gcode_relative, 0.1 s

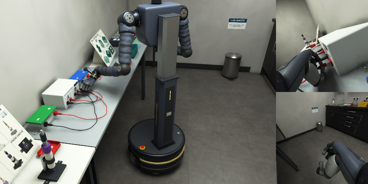R 436 -292 104, 61 -8 -79, -12 -99 1, 13, tips 17 27 106, 17 67 107, 6 43 74, -10 40 66, -22 39 59. L 152 585 28, -12 53 -84, 65 -60 -47, 1, tips 19 -35 106, 19 -56 107, 6 -45 62, -10 -43 56, -22 -42 50. Base. Camera -1361 915 885, 76 -41 -50, -48 -88 -2

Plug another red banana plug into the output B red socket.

T1 G91 G1 X0.0 Y0.0 Z0.0 A0.0 B0.0 C0.0 S12.8
T2 G91 G1 X1.8 Y2.1 Z-0.2 A0.0 B0.0 C0.0 S0.0
T2 M100 (index) -1.1 -1.1 2.4
